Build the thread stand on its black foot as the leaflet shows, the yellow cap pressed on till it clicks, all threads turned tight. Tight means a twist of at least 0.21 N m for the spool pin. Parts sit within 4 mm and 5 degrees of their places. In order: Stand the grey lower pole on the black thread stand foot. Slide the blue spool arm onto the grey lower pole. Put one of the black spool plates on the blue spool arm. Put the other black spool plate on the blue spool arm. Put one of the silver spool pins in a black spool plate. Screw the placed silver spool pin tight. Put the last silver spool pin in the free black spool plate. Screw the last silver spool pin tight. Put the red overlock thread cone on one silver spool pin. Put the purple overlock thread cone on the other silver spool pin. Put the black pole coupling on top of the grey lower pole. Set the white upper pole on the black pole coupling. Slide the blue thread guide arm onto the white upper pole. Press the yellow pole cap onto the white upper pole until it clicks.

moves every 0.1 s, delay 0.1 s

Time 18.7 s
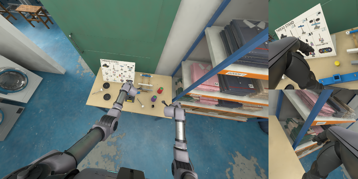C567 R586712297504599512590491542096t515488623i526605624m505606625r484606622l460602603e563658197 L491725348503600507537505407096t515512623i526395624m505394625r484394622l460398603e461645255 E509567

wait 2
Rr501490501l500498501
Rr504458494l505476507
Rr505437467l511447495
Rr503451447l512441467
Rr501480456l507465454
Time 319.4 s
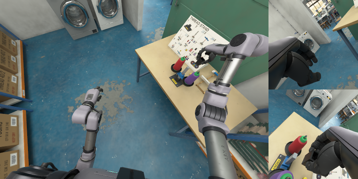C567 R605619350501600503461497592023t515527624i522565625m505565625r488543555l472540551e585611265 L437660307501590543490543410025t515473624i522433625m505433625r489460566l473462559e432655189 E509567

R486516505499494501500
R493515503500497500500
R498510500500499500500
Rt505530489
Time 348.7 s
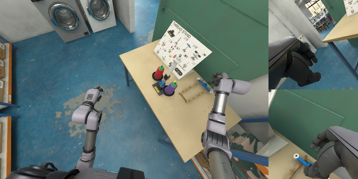C567 R648658335485594530574491566046t515516624i523577625m505578625r489540566l473538559e598633234 L437660307501590543490543410025t515473624i522433625m505433625r489460566l473462559e432655189 E509567

R516517499497513504500t500499500i500501500m500501500
R514523500497511504500
R509524502498508503500t500499500i500501500m500501500
R503523502
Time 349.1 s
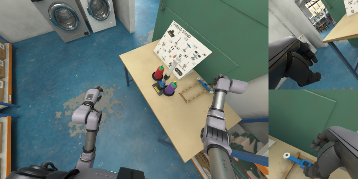C567 R655666334483594530586499550048t515515624i523578625m505579626r489540566l473538559e597630239 L437660307501590543490543410025t515473624i522433625m505433625r489460566l473462559e432655189 E509567

R500517502500501499500
R499509501
hold
hold
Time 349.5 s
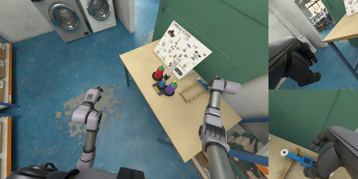C567 R656673335484594530588500547049t515515624i523579625m505579626r489540566l473538559e595630242 L437660307501590543490543410025t515473624i522433625m505433625r489460566l473462559e432655189 E509567

hold
hold
R500507502
R499514504t500502500i500498500m500498500
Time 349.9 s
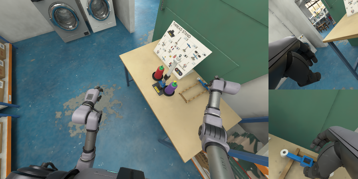C567 R656673335484594530588500547049t515515624i523579625m505579626r489540566l473538559e595630242 L437660307501590543490543410025t515473624i522433625m505433625r489460566l473462559e432655189 E509567

R498515503t500504500
R498513502t501510500i500495500m500495499r500501498l500500498
R499511501t500502500i500498500m500497500r500501500l500500501
R500509501t500505499i500496499m500496499r500500499l500499500
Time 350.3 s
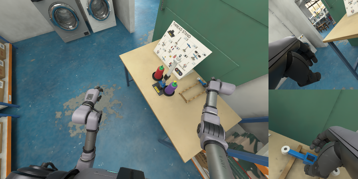C567 R655680337484594530588500547039t515521624i523575625m505575625r489540565l473538558e593629244 L437660307501590543490543410025t515473624i522433625m505433625r489460566l473462559e432655189 E509567

R500505501501500500500t500497500i500499500m500500501r500500501l500500501
Ri500501500m500501500
R500501500t500497501r500500501
Rt500501501i500499501m500498500
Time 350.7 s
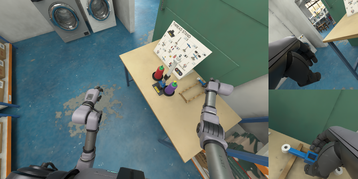C567 R655682337484594531588500547040t515519624i523575625m505575625r489540566l473538559e592629245 L437660307501590543490543410025t515473624i522433625m505433625r489460566l473462559e432655189 E509567

Rt500505500i499495500m500494500
Rt500508500i499491500m500491500
Rt500510500i499490500m500489500
Rt500511500i499490500m500489500
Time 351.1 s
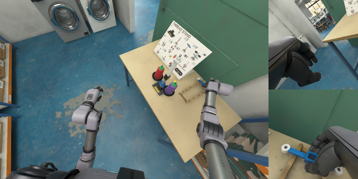C567 R655682337484594531588500547028t515525624i522568625m505567625r489540566l473538560e592629245 L437660307501590543490543410025t515473624i522433625m505433625r489460566l473462559e432655189 E509567

Rt500504500i499495500m500498500
Rt501507498i500497499m500497498
Rt502520493i499492496m500492495r500500497l500500498
Rt503530488i499486494m500486493
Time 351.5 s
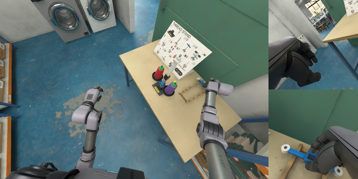C567 R655682337484594531588500547022t515527625i522564626m505564626r489540566l473538559e592629245 L437660307501590543490543410025t515473624i522433625m505433625r489460566l473462559e432655189 E509567

Rt503531487i499484494m500485493r500500497l500500497
Rr500500497
R500499500t503530488m500484494l500500498
Rr500500497l500500498
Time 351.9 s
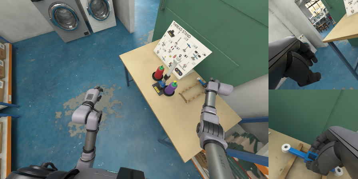C567 R655682337484594531588500547020t515529624i522564625m505564625r489540562l473538556e592629245 L437660307501590543490543410025t515473624i522433625m505433625r489460566l473462559e432655189 E509567

Rm500484493r500500497l500500498
hold
R500498500t504530488r500501497l500501498
R500488501
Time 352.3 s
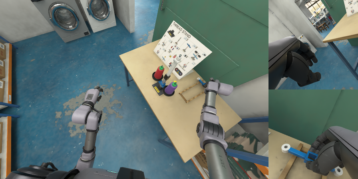C567 R655682337484594530588500547020t515529624i522564625m505564625r488540558l473538554e592629245 L437660307501590543490543410025t515473624i522433625m505433625r489460566l473462559e432655189 E509567

R500476502
R499463506r500501499l500501498
R498455510
R496452514499501500500
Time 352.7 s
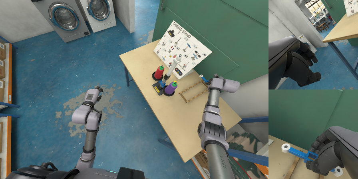C567 R655669339484594531588500547020t515529624i522564625m505564625r488542556l472539552e594629244 L437661307501590543490543410025t515473624i522433625m505433625r489460566l473462559e432655189 E509567

R494454515499501501500
R493460514
R494466511
R493468510500501500500
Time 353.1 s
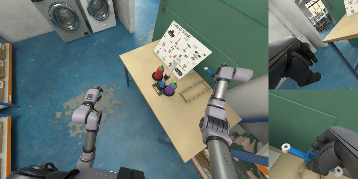C566 R652651344484594530589501546020t515529624i522564625m505564625r488542556l472539551e594622251 L437660307501590543490543410025t515473624i522433625m505433625r489460566l473462559e432655189 E509567

R491466512
R489467512
R489468512499500500500
R489470510
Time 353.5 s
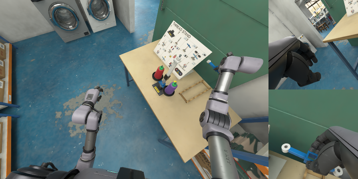C567 R648636349484594530589501545020t515529624i522564625m505564625r488542556l472539551e592617257 L437660307501590543490543410025t515473624i522433625m505433625r489460566l473462559e432655189 E509567

R488471510
R487472510
R485471511500500501500
R483472511
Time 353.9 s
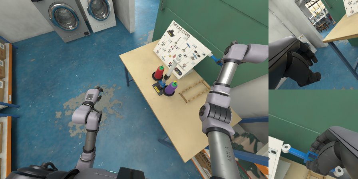C567 R643623354484594530589501545020t515529624i522564625m505564625r488542556l472539551e589610263 L437661307501590543490543410025t515473624i522433625m505433625r489460566l473462559e432655189 E509567

R484474511
R483475510
R482476509
R481477508
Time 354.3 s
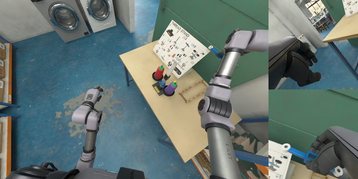C567 R635612358483594530589502545020t515529624i522564625m505564625r488542556l472539551e585603269 L437660307501590543490543410025t515473624i522433625m505433625r489460566l473462559e432655189 E509567

R481478508
R481479508
R480479507500499500500
R479481506
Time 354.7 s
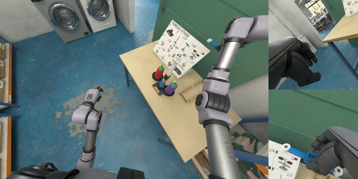C567 R627602362483594530589501545020t515529624i522564625m505564625r488542556l472539551e579598273 L437660307501590543490543410025t515473624i522433625m505433625r489460566l473462559e432655189 E509567

R478481506500499500500
R479482505
R477481505500499500500
R478483504
